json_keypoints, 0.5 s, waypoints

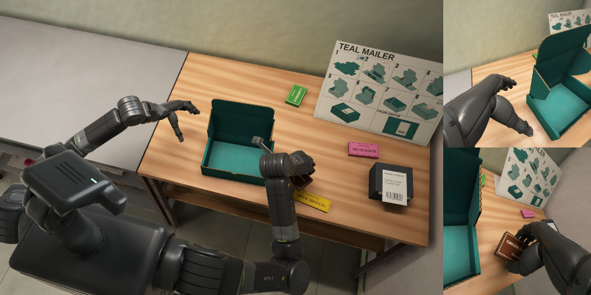R 442 -381 898, 1 -1 -100, 78 -62 1, 57, tips 15 13 124, 21 84 125, 4 85 125, -13 85 122, -27 82 110. L 499 -11 943, -7 -53 -84, -99 14 0, 96, tips 15 12 123, 21 -106 124, 4 -106 125, -13 -107 121, -28 -104 102. Base. Camera -88 -335 1969, 45 16 -88, 28 -96 -4
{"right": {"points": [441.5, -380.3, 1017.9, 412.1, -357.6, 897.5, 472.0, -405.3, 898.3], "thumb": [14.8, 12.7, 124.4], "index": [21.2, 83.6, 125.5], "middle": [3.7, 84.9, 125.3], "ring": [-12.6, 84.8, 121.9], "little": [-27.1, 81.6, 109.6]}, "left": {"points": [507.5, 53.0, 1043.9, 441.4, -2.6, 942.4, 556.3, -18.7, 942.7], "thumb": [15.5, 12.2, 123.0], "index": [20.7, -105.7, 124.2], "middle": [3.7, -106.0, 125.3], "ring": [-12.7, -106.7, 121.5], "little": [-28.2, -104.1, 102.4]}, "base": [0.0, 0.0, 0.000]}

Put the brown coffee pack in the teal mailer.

{"right": {"points": [413.9, -285.6, 1017.4, 384.5, -277.7, 897.3, 444.0, -294.5, 897.6], "thumb": [13.5, 23.7, 123.4], "index": [21.1, 77.6, 125.3], "middle": [3.9, 83.1, 125.2], "ring": [-12.4, 82.2, 121.7], "little": [-27.0, 82.3, 109.6]}, "left": {"points": [507.7, 53.4, 1043.7, 441.7, -2.3, 942.2, 556.6, -18.3, 942.5], "thumb": [15.4, 12.4, 123.2], "index": [20.6, -106.0, 124.4], "middle": [3.6, -106.2, 125.2], "ring": [-12.3, -106.0, 121.7], "little": [-28.0, -104.2, 102.6]}, "base": [0.0, -0.1, 0.000]}
